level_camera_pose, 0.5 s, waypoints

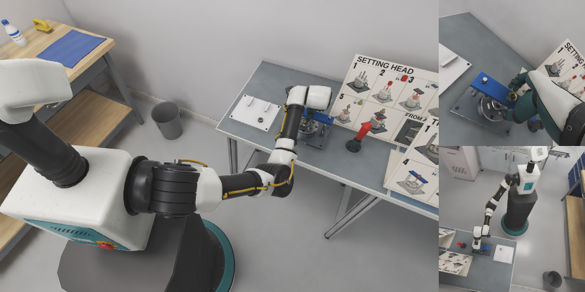R 316 803 672, 0 100 0, 49 0 87, 53, tips 15 13 124, 24 81 126, 6 81 126, -10 41 63, -21 39 56. Base. Camera 928, -6 83 55, 100 8 0
R579701418500600500549500587053t500500500i500500500m500500500r500500500l500500500 B500500500

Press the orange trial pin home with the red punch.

R579695418501600500550500587055i499501500m500501500r500499504l500500503
